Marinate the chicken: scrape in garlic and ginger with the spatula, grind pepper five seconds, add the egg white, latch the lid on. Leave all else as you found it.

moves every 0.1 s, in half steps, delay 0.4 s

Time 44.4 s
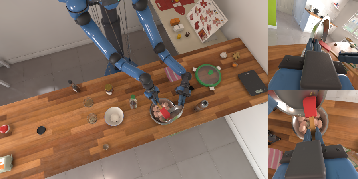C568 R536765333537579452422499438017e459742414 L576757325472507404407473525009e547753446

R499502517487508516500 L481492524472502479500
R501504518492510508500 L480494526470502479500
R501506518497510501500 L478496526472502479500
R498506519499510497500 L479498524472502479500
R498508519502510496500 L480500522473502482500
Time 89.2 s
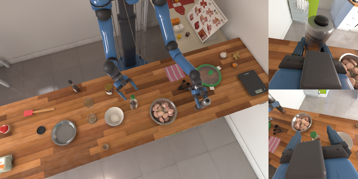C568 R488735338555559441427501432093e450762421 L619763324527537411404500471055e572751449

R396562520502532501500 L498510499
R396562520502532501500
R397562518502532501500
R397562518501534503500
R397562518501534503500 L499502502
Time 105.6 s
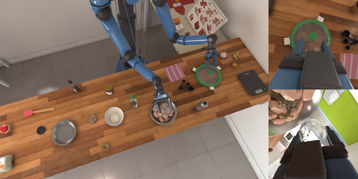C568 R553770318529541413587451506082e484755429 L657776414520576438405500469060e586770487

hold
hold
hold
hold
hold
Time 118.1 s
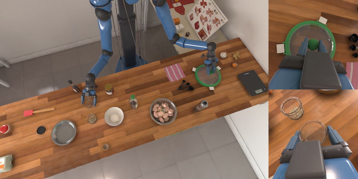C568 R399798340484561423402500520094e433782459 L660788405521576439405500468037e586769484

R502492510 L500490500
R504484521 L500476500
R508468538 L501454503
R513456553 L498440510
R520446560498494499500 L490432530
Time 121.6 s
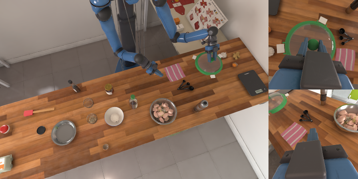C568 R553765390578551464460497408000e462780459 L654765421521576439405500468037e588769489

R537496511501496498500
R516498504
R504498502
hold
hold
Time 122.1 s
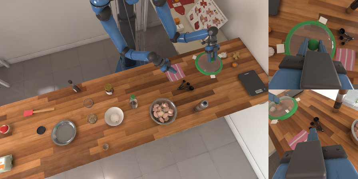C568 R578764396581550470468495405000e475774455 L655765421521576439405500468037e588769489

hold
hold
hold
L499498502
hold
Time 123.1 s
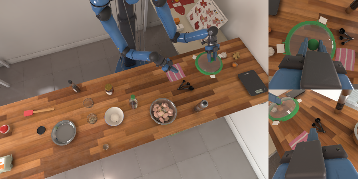C568 R581764396582550471469496405000e476774454 L655765421521576439405500468037e588769489

B499499483
B498498469
B498497456
R494498498500500500500 B497497445
R496498499 B496497437
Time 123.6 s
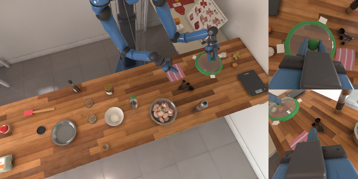C568 R580764396582550471468496405000e476774455 L654765421520576439405500469037e588769488

B496496432
B497496431
B497497433
B497497438
B497497447
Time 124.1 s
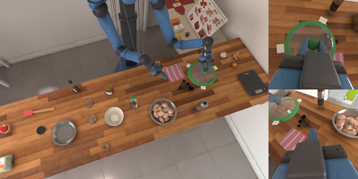C568 R555764381575550456452496413000e463773458 L632765393509576436401500487037e579769471

B498497458
B498498471
L502498502 B499499486
hold
hold
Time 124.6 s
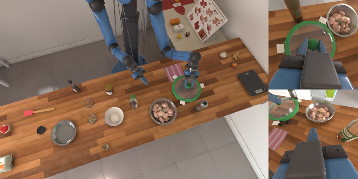C568 R517764370562550440432496427000e448773467 L595765362493576436401500511037e563769451

hold
hold
hold
hold
hold
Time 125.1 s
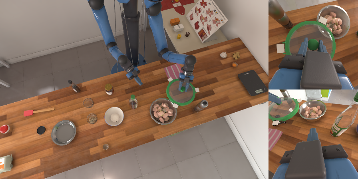C568 R509764369559550436428496431000e444774470 L586765357489576436401500517037e559769447

hold
hold
hold
hold
hold
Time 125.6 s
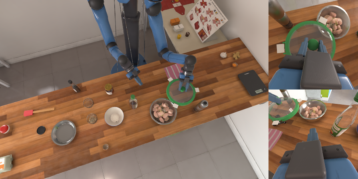C568 R509764369559550436428496431000e444773469 L586765357489576436401500517037e559769447

hold
hold
hold
hold
hold
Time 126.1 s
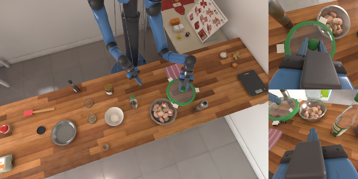C568 R509764369559550436428496431000e444773469 L586765357489576436401500517037e559769447

hold
hold
hold
hold
hold
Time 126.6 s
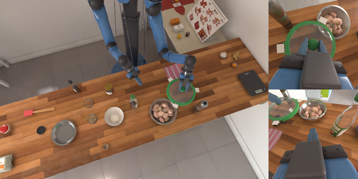C568 R509764369559550436428496431000e444774469 L586765357489576436401500517037e559769447

hold
hold
hold
hold
hold
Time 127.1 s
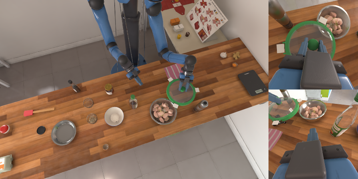C568 R509764369559550436428496431000e444774469 L586765357489576436401500517037e559769447

hold
hold
L491496493500502500500
L480494484500504500500
L465490467500508500500
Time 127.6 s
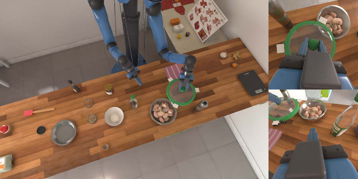C568 R509764369559550436428496431000e444774469 L586765357489576436401500517037e559769447

L449486453500514500500
L436482438500520500500
L425482429498522500500
L419484427498526500500
L419488429500532500500
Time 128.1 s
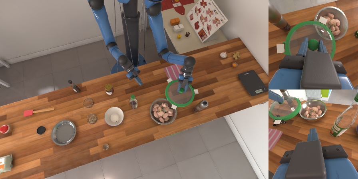C568 R509764369559550436428496431000e444774469 L582764353487576437402500520037e558768444

L421498431500538500500
L428514438498540500500
L446530455498534500500
L467538473498524500500
L485536487500512500500
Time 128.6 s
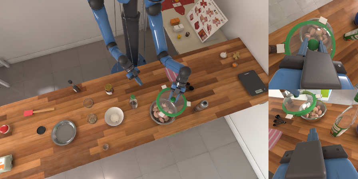C568 R509764369559550436428496431000e444774469 L561760333472576442410500543037e554759430

L498526498
L502512502
hold
L500500502
hold
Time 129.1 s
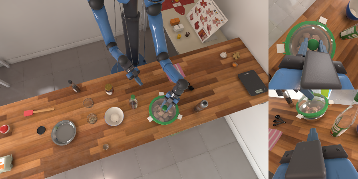C568 R509764369559550436428496431000e444774469 L548768322458576451424500566037e552751422

L500498502
hold
hold
hold
hold
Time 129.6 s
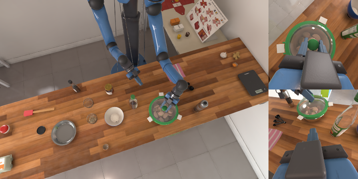C568 R509764369559550436428496431000e444774469 L549770322458576451424500565037e552752423

hold
hold
hold
hold
hold
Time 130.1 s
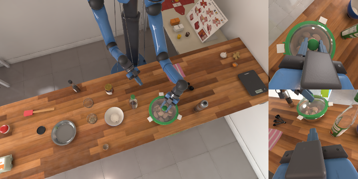C568 R509764369559550436428496431000e444773469 L549770322458576451424500565037e552752423

hold
hold
hold
hold
hold
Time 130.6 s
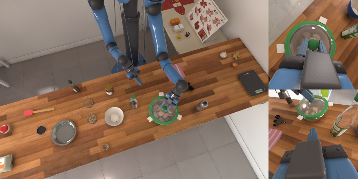C568 R509764369559550436428496431000e444773469 L549770322458576451424500565037e552752423

hold
hold
hold
hold
hold
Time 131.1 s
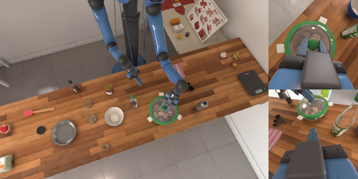C568 R509764369559550436428496431000e444774469 L549770322458576451424500565037e552752423

hold
hold
hold
hold
hold
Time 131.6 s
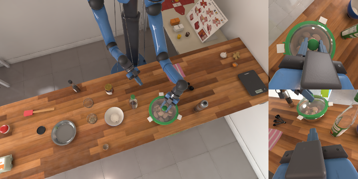C568 R509764369559550436428496431000e444774469 L549770322458576451424500565037e552752423

hold
hold
hold
hold
hold
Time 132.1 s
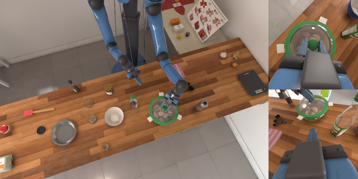C568 R509764369559550436428496431000e444774469 L549770322458576451424500565037e552752423

hold
hold
hold
hold
hold
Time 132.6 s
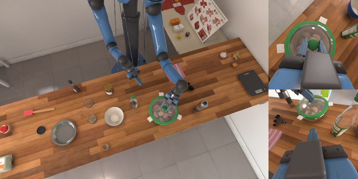C568 R509764369559550436428496431000e444774469 L549770322458576451424500565037e552752423

hold
hold
hold
hold
hold
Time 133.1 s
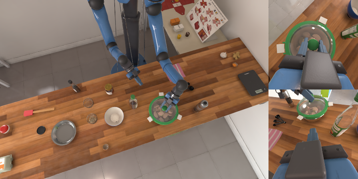C568 R509764369559550436428496431000e444774469 L549770322458576451424500565037e552752423

hold
hold
hold
hold
hold
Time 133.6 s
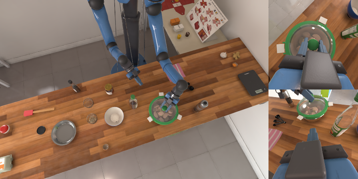C568 R509764369559550436428496431000e444774469 L549770322458576451424500565037e552752423

L502506500
L504514500
L504518500
L502518500
L500518500
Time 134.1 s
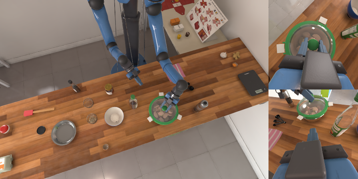C568 R509764369559550436428496431000e444774469 L549770322458576451424500565037e552752423

L500516502
L500512502
L500508500
L500508500
hold
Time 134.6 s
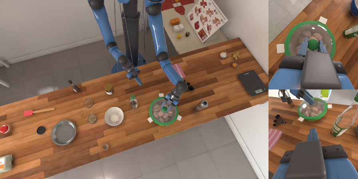C568 R509764369559550436428496431000e444774469 L549776322458576451424500565037e552753424

hold
hold
hold
hold
hold
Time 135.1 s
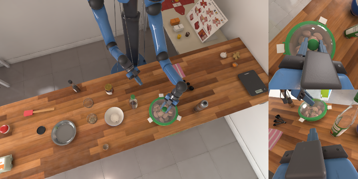C568 R509763369559550436428496431000e444773469 L549777322458576451424500565037e552753424

hold
R514502495500498500500
R529504489502496502500
R553506483504494502500
R574506477504492502500
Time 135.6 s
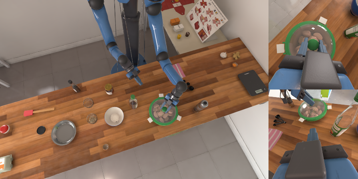C568 R509764369559550436428496431000e444774469 L549777322457576451424500565037e552753424

R594510471506488503500
R605514466507486505500
R609520466506486503500
R604530470508486503500
R580544476506488503500
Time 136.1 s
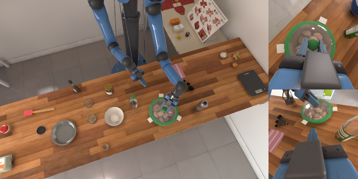C568 R520765366561552440431497427000e450769464 L549777322458576451424500565037e552753424

R557552483504492502500
R527554491502496502500
R508550497
R502542502
R505530506
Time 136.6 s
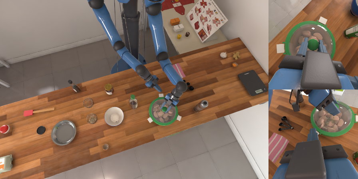C568 R548772358566558452441499419000e465752451 L549777322458576451424500565037e552753424

R505524506
R502524504
R500524500
R496520496
R492518497
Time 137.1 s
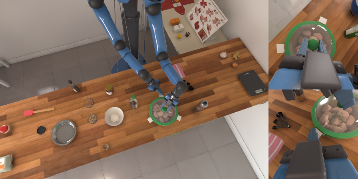C568 R552784357566559454443500418000e467749450 L549777322458576451424500565037e552753424

R492520499
R494518499
R494512499
R496506500
R500502500
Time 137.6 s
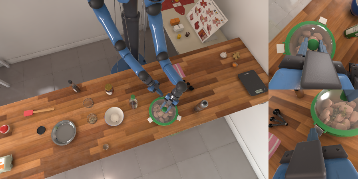C568 R551790358566559454443500418000e467749450 L549777322457576451424500565037e552753424

hold
hold
hold
hold
R500500498
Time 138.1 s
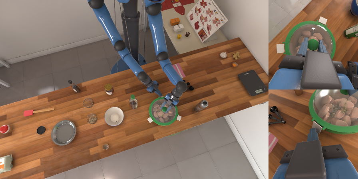C568 R550793358566559454443500418000e466750450 L549777322457576451424500565037e552753424

R500502496
hold
hold
hold
hold
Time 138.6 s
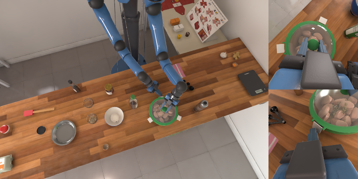C568 R550793358566559454443500418000e466750450 L549777322457576451424500565037e552753424

hold
hold
hold
hold
hold
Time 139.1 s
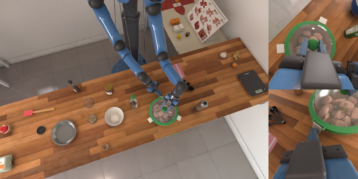C568 R550793357566559454443500418000e466749450 L549777322457576451424500565037e552753424

hold
hold
hold
hold
hold
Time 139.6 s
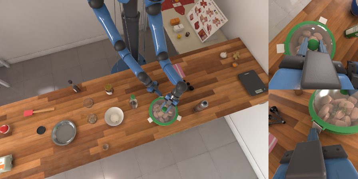C568 R550793357566559454443500418000e466749450 L549777322457576451424500565037e552753424

hold
hold
hold
hold
hold
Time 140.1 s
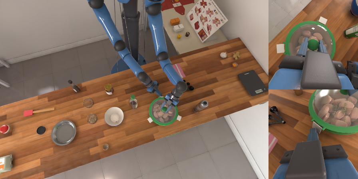C568 R550793357566559454443500418000e466749450 L549777322457576451424500565037e552753424

hold
hold
hold
hold
hold
